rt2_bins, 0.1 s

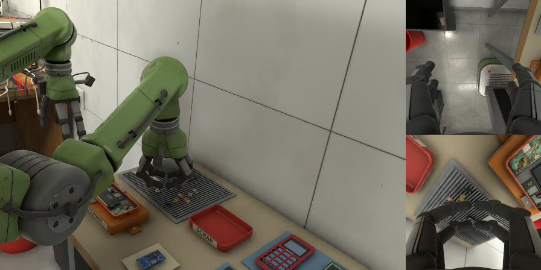R 526 1 789, 16 9 -98, -71 70 -5, 3, tips 18 -10 131, 18 9 131, -18 10 131, -18 -10 131. L 421 299 826, 0 0 -100, 0 -100 0, 126, tips 18 74 147, 18 -74 147, -18 -74 147, -18 74 147. Base. Camera 103 -520 1205, 65 65 -40, 73 -67 10

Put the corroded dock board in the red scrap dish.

0 112 130 130 130 126 158 249 128 128 128 128 128 128 128 128 128 128 128 128 128 128 128 128 128 128 0 128 128 128 128 128 128 128 128 128 128 128 128 128 128 128
